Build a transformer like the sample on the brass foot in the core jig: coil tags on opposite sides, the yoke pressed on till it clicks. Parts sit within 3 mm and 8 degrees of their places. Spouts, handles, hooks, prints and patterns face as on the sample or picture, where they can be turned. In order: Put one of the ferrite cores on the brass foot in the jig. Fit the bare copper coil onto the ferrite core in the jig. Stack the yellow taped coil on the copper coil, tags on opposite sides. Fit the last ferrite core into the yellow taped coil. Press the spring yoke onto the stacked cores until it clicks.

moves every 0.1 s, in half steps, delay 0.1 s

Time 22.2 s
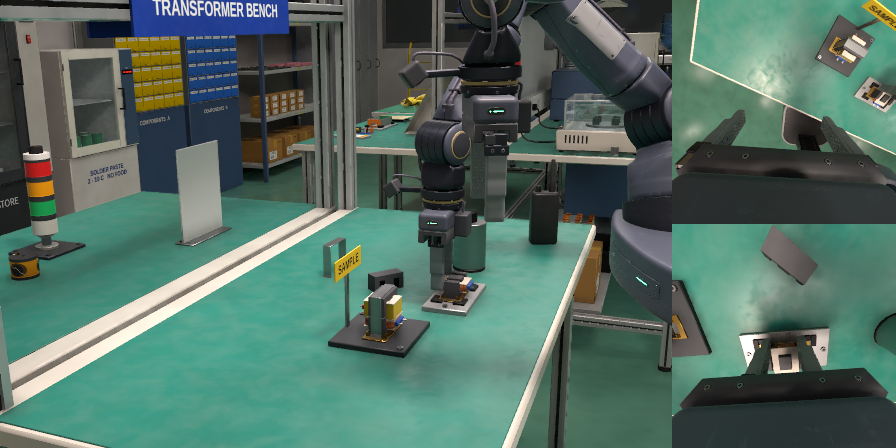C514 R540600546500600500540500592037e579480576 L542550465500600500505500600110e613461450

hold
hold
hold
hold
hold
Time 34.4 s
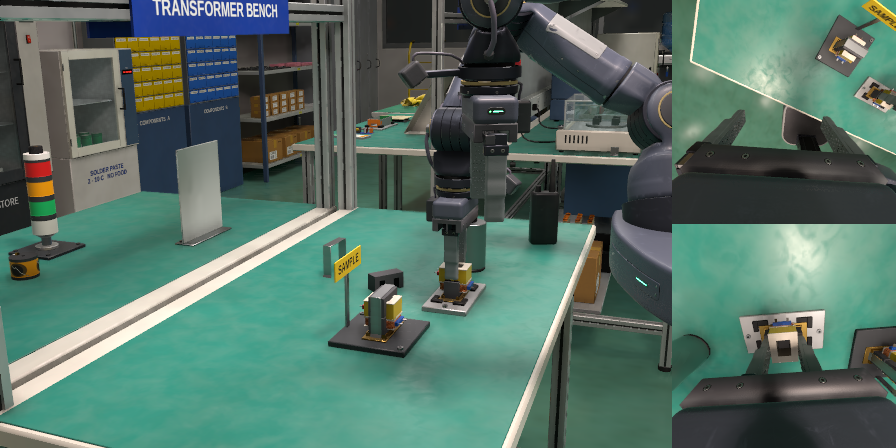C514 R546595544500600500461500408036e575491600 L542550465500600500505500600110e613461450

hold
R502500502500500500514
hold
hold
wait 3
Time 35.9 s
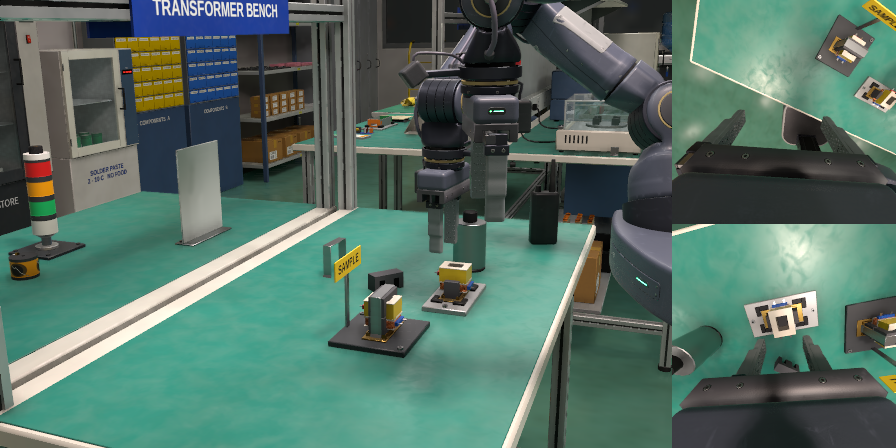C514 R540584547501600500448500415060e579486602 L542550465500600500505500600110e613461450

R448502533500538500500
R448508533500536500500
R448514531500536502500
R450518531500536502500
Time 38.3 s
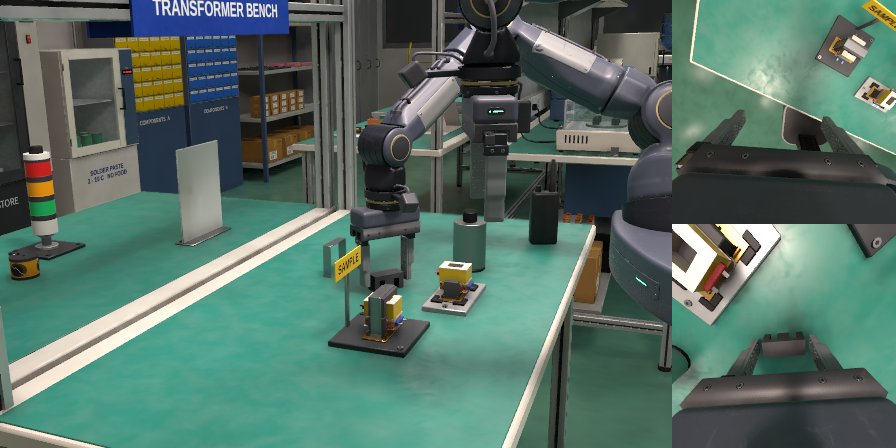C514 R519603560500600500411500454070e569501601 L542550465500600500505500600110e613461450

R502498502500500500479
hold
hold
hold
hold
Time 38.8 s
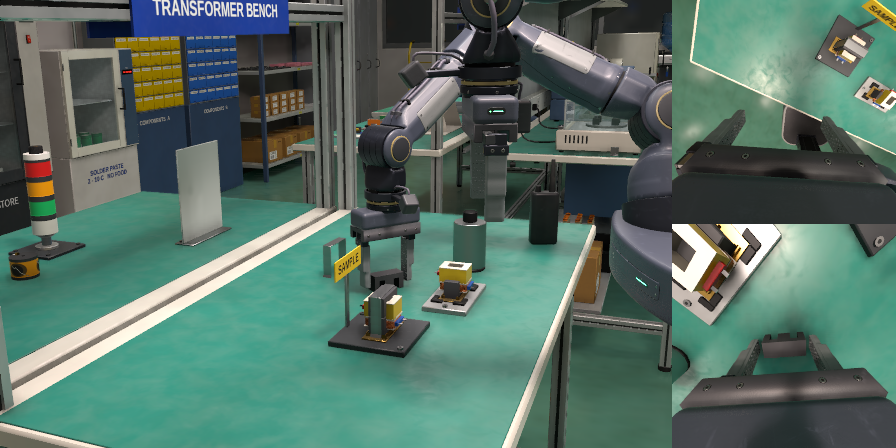C514 R519604560500600500411500454065e569501601 L542550465500600500505500600110e613461450

hold
hold
hold
R502488500e500502506
R502474498500498500490
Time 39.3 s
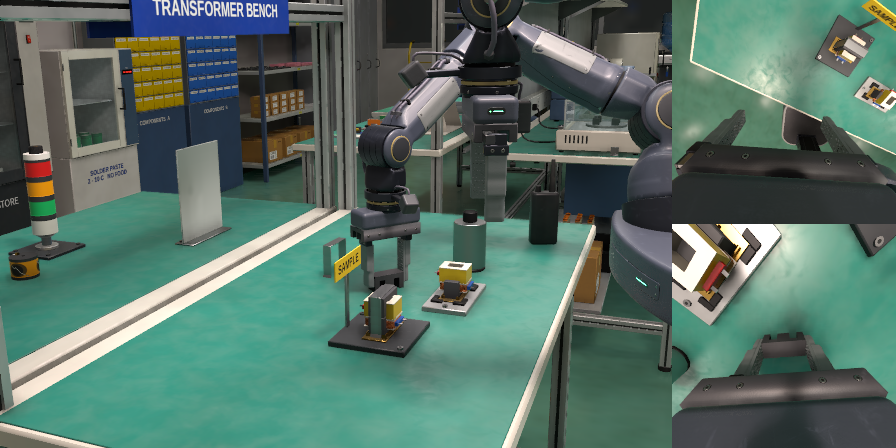C514 R519603560500600500411500454056e569501601 L542550465500600500505500600110e613461450

R510454495500492500500
R521440489500482500500
R533440482500472500500
R541446476500466500500
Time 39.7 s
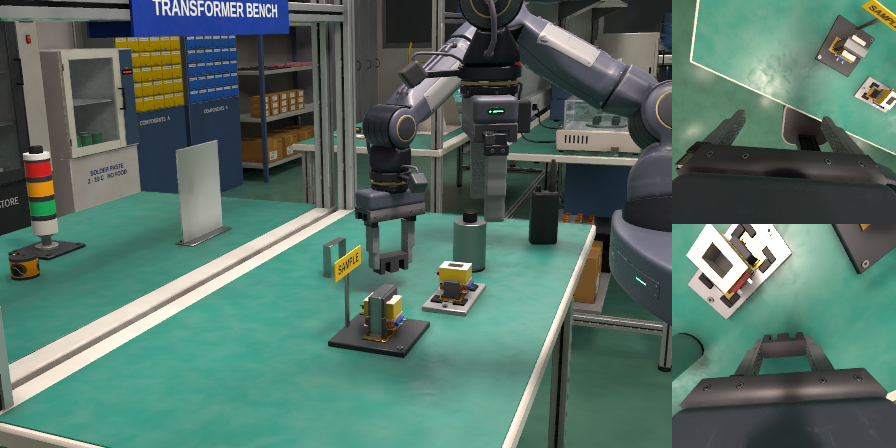C514 R522593558500600500416500446056e572496602 L542550465500600500504500600110e613461450

R546456473500464500500
R550460473500464500500
R552464471500464500500
R554468469500464500500
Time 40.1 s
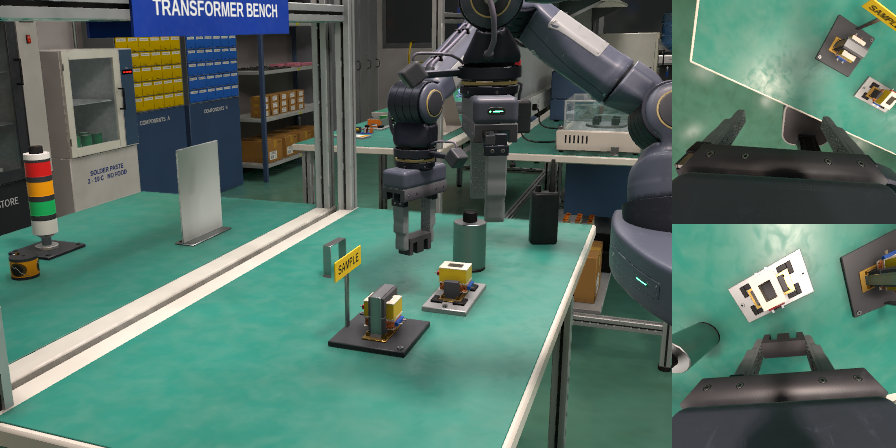C514 R532584552500600500433500426056e577489603 L542550465500600500505500600110e613461450

R556474467500464500500
R554482471500466500500
R545502475500472498500
R529522484500482498500
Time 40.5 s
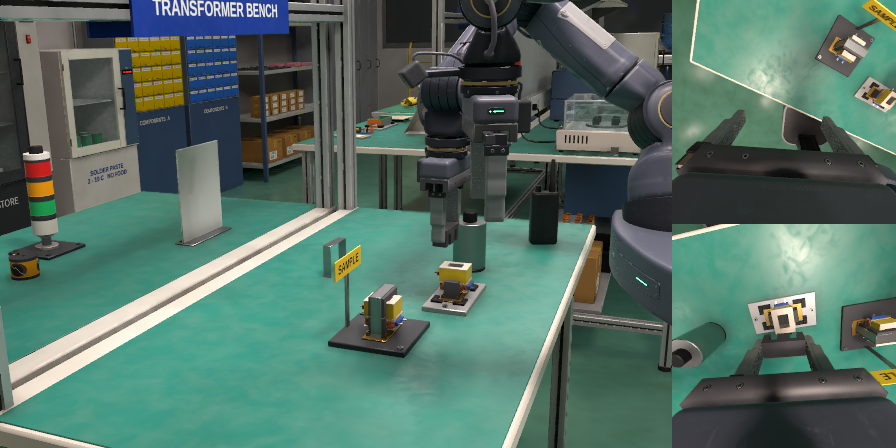C514 R543580545500600500455500411056e581484602 L542550465500600500505500600110e613461450

R515526491498492500500
R508520498
R502510502500500500500
hold
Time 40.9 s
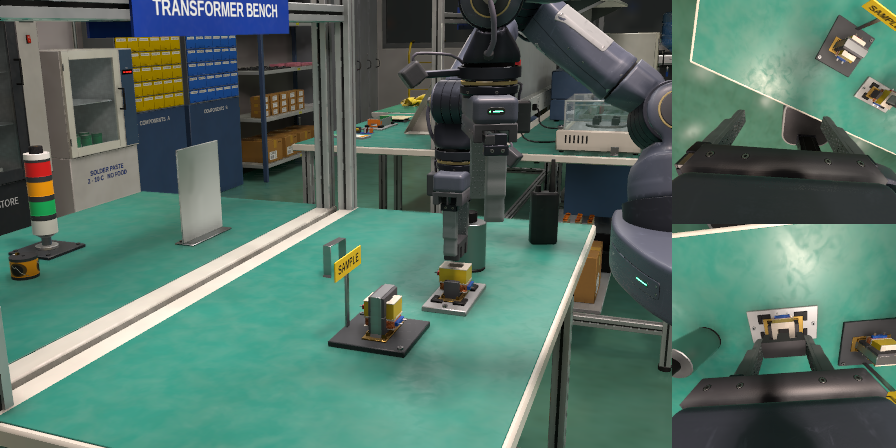C514 R546585544500600500460500408056e580485601 L542550465500600500505500600110e613461450

hold
R502498500
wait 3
R502502500
R502508500
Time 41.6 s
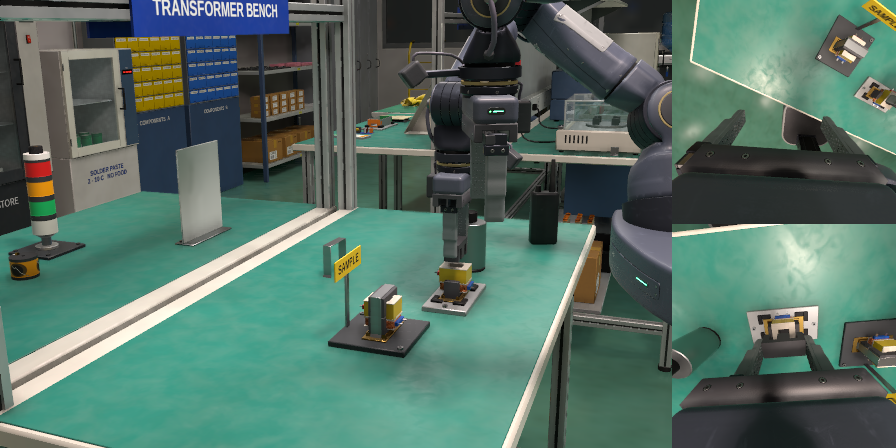C514 R546585544500600500460500408056e579486601 L542550465500600500505500600110e613461450

R502516500
R502522500
R502526500
R502524500
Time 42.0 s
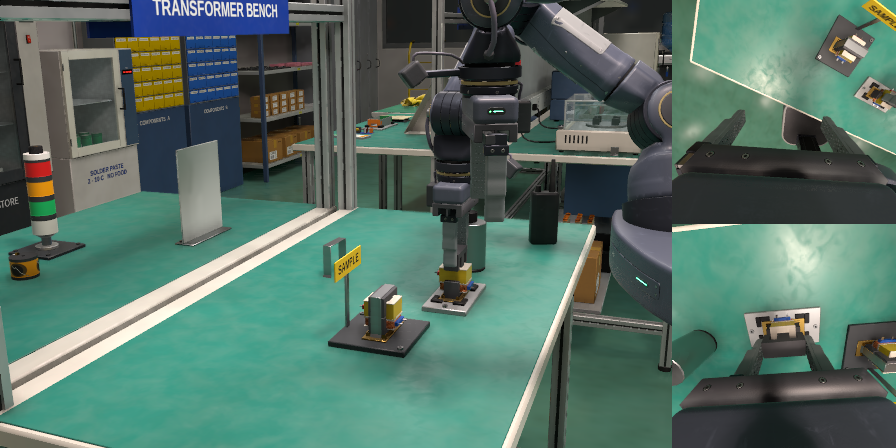C514 R546590544501600500460500408056e578487601 L542550465500600500505500600110e613461450

R502518502
R502508502
hold
hold
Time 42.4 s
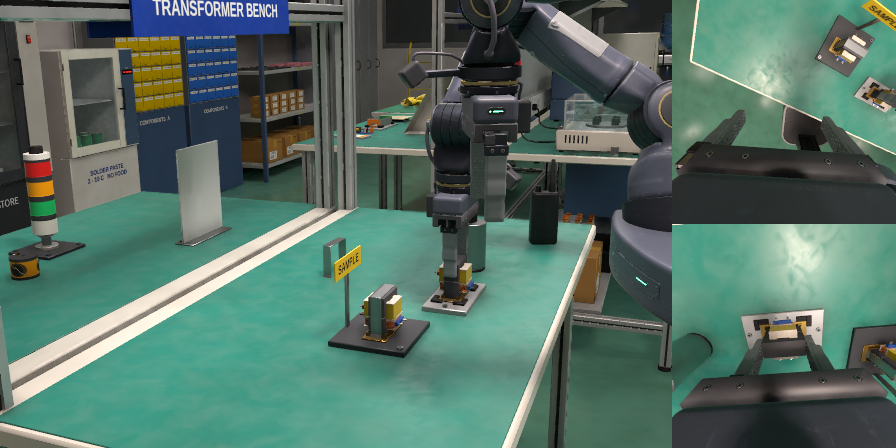C514 R546593544500600500460500408056e576489600 L542550465500600500505500600110e613461450

R502500500500500500513
hold
R502498500
hold
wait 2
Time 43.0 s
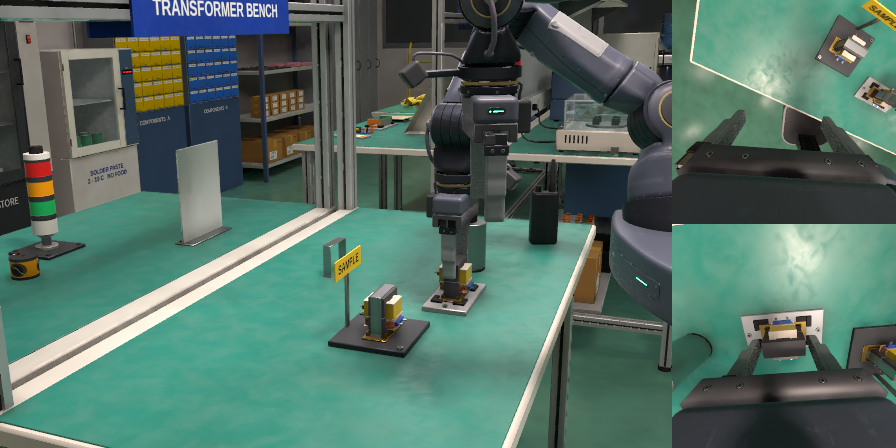C514 R546593543501600500460500408069e576489600 L542550465500600500505500600110e613461450

hold
R502488502
R500474502
R496458504e515488515
R489448511500500500510
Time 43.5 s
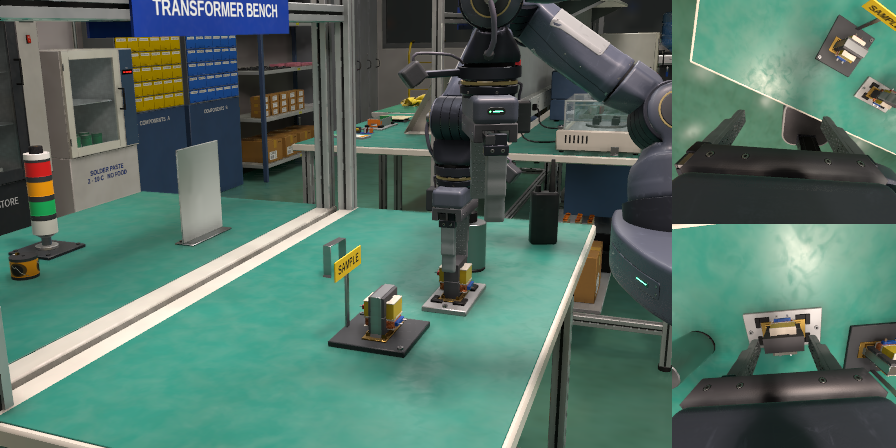C514 R546590544501600500460500408069e577488600 L542550465500600500505500600110e613461450

R466450530
R443462548500502500500
R428476560500504500500
R422484565500504500500
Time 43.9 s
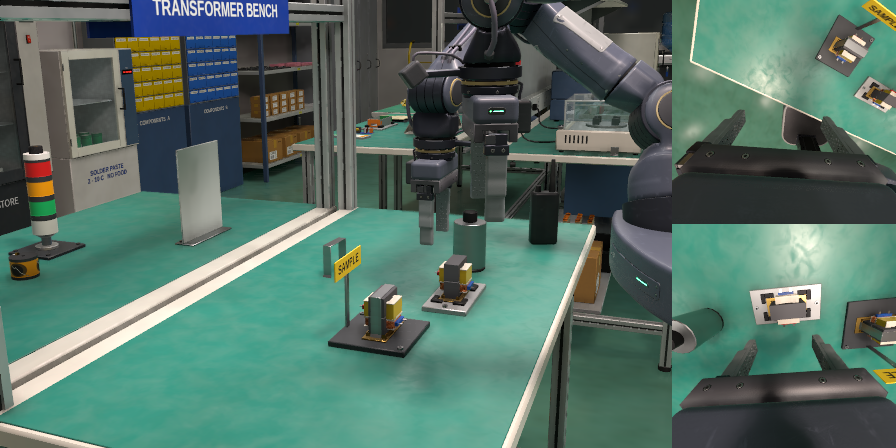C514 R536580551500600500459500409079e580486605 L542550465500600500505500600110e613461450

R422490567500504500500
R420494567500504502500
R418500567500504502500
R418502569500506502500
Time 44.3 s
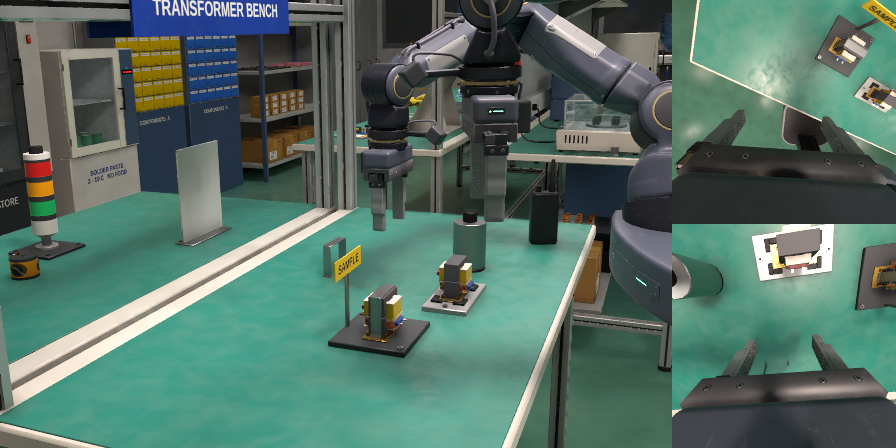C514 R518579566500600500457500410079e578492609 L542550465500600500504500600110e613461450

R420508569
R424516563502504500500
R439526550
R460532532500502502500
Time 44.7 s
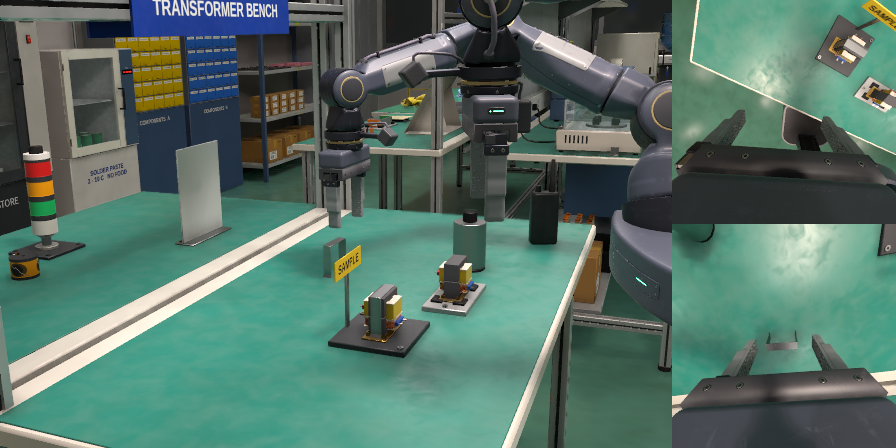C514 R501582580501600500454500411079e572502608 L542550465500600500504500600110e613461450

R479530517
R494524506
R500512500
hold
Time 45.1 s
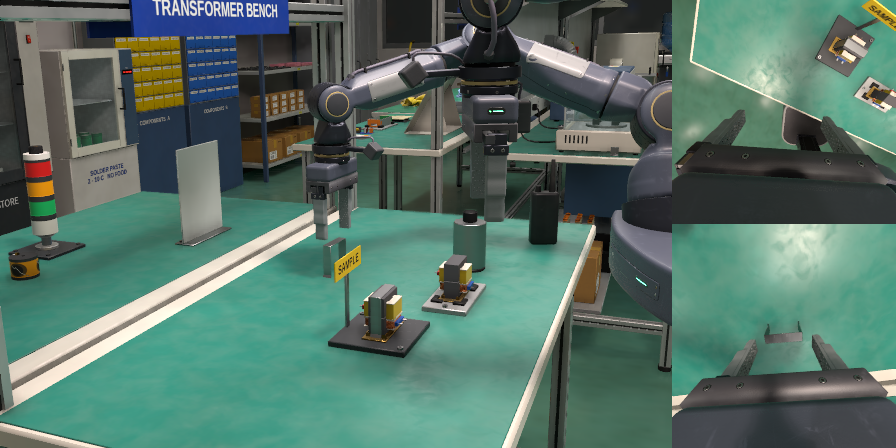C514 R497588583500600500453500412079e568508608 L542550465500600500505500600110e613461450

hold
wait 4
R504508500500500500494
R504518502
R504530502
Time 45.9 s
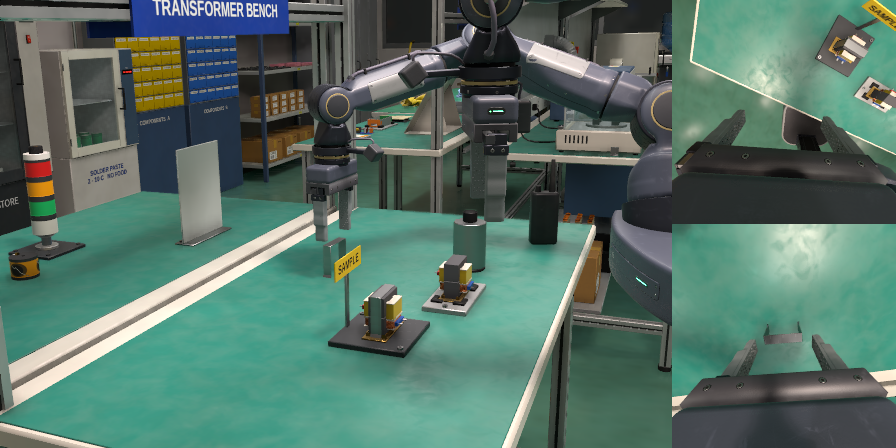C514 R497588583500600500453500412079e568509608 L542550465500600500505500600110e613461450

R502534500
R502528500e494522504
R502516502
hold
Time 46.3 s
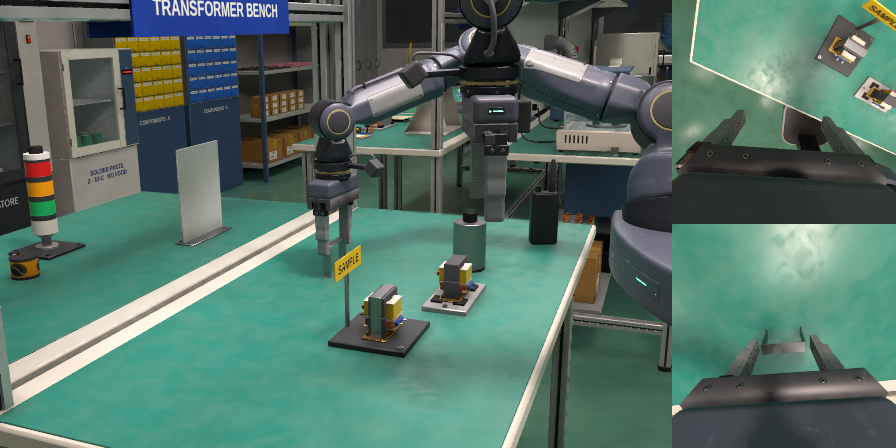C514 R497595583500600500453500412073e567512608 L542550465500600500505500600110e613461450

R502500500
R502498500500500500479
hold
hold
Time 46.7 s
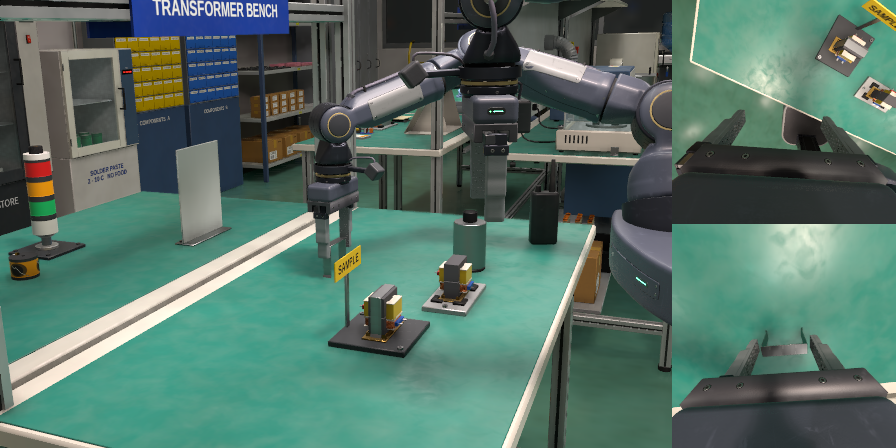C514 R497596583500600500453500412071e567513609 L542550465500600500505500600110e613461450

hold
hold
hold
hold
R502498500500500500490
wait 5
R502486500
R504472498
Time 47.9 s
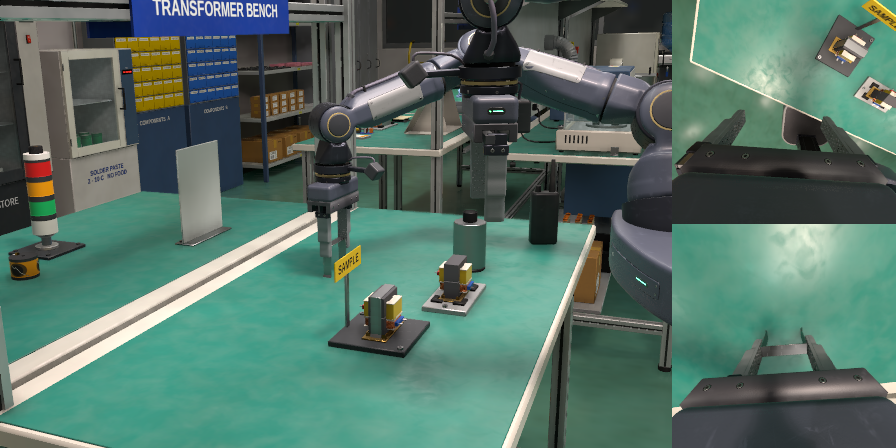C514 R497596583501600500453500412059e567513609 L542550465500600500505500600110e613461450

R515456487
R531444476
R552442459500498500500
R569446446500496500500
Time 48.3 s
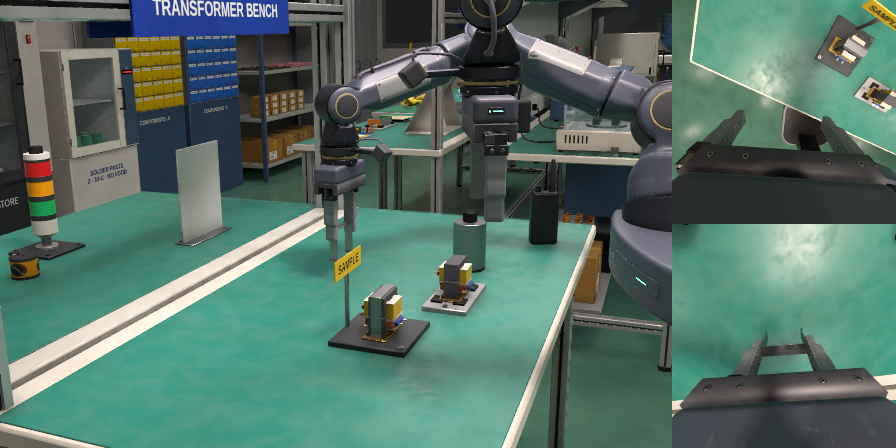C514 R501586580500600500453500412059e570506609 L542550465500600500504500600110e613461450

R578454439500496500500
R578460439500496500500
R578464437500496498500
R580466435500496498500
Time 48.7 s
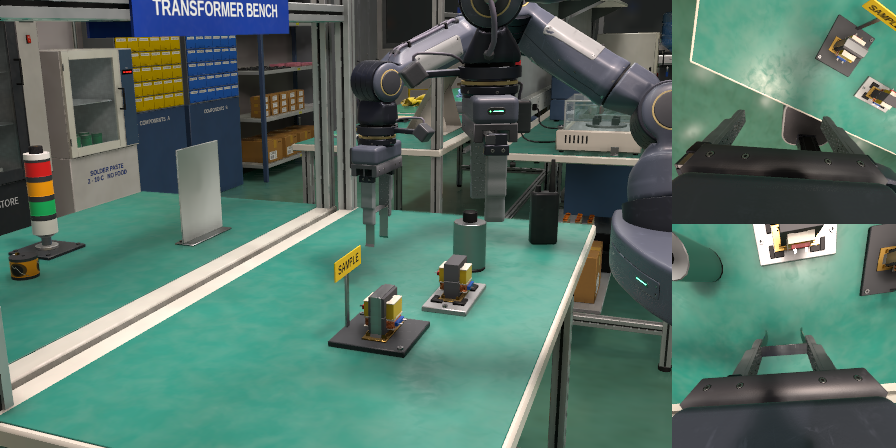C514 R518577566499600500456500410059e577493609 L542550465500600500504500600110e613461450

R582470437500496498500e526464492
R582472435500496500500e523468491
R578480439500496500500
R573490442498496498500
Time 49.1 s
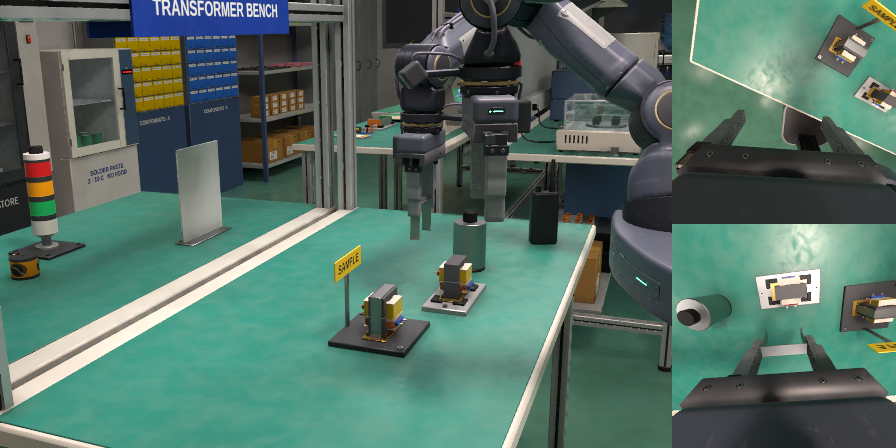C514 R535571552500600501459500409059e583484607 L542550465500600500505500600110e613461450

R555508457
R538520472500498500500
R519524487
R506520496
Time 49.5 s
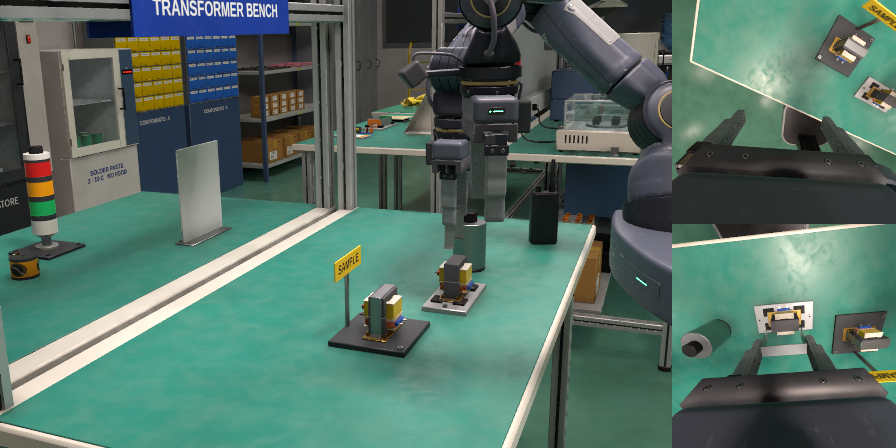C514 R546573544500600500461500408059e585481603 L542550465500600500505500600110e613461450

R502512500
hold
hold
hold
hold
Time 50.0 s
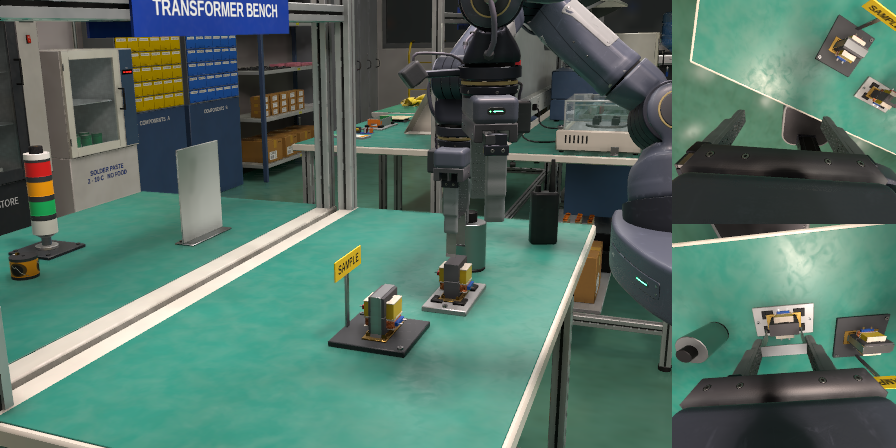C514 R546575544500600500461500408059e583482603 L542550465500600500505500600110e613461450

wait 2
R502504500
R502510500
R502522500
R502534500
R502540500
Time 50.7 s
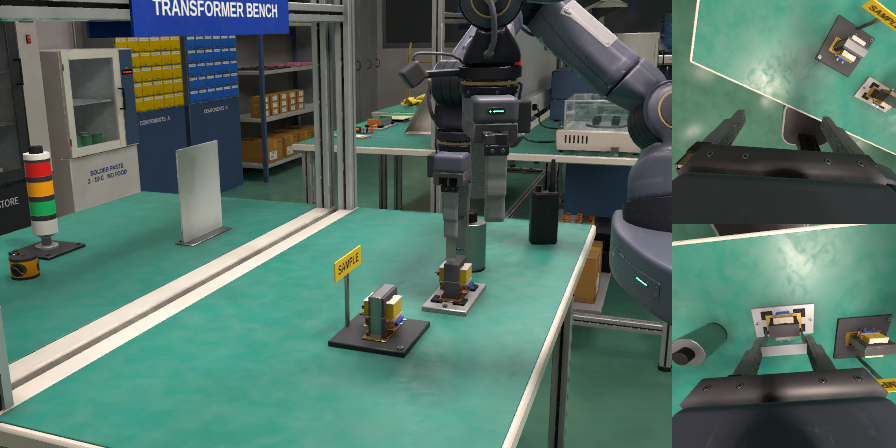C514 R546578544500600500461500408059e582483602 L542550465500600500505500600110e613461450

R502540500
R502538500
R502536500
R502526500
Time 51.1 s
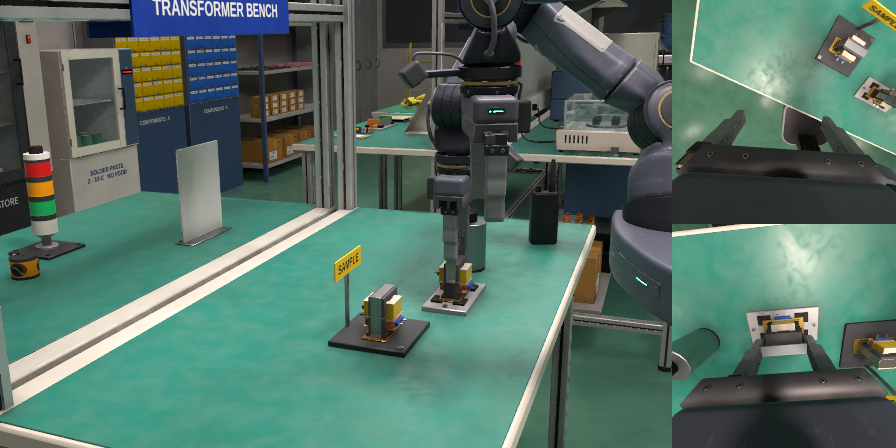C514 R546587543500600500461500408059e578487601 L542550465500600500505500600110e613461450

R502514500
R502504500
hold
hold
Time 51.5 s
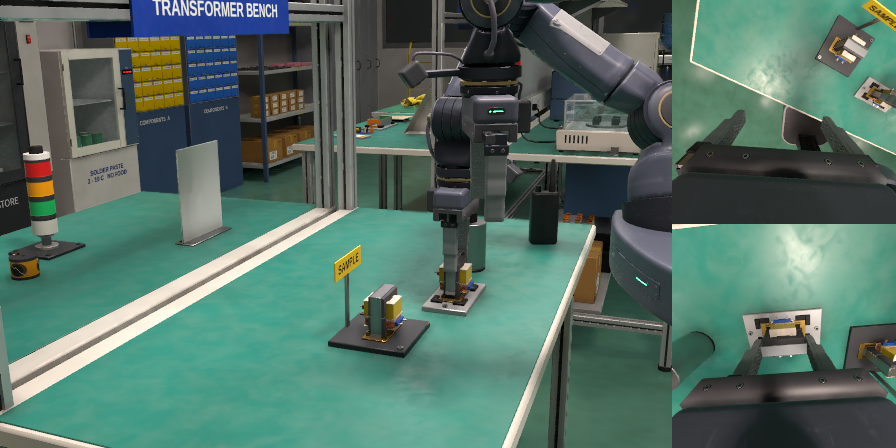C514 R546591543500600500461500408059e577488600 L542550465500600500505500600110e613461450

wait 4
R502500502
R502502500
R502504500
R500506500
R500510502
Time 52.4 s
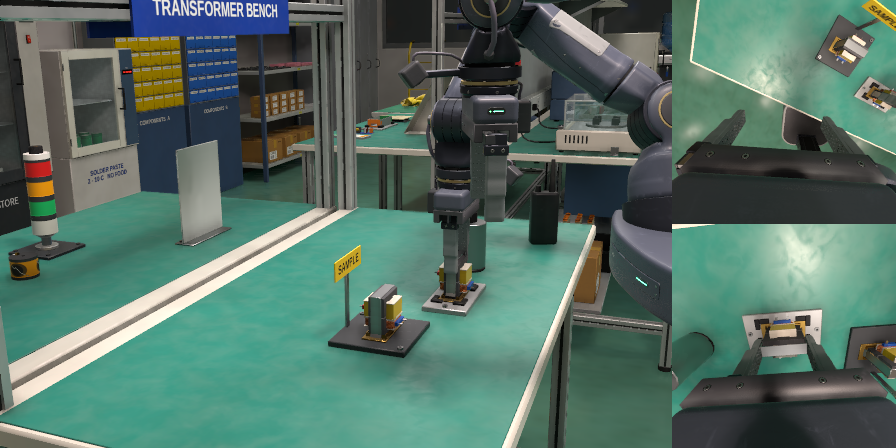C514 R546592543500600500461500408059e576489600 L542550465500600500505500600110e613461450

R502512500
R502512500
R502518500
R502522500
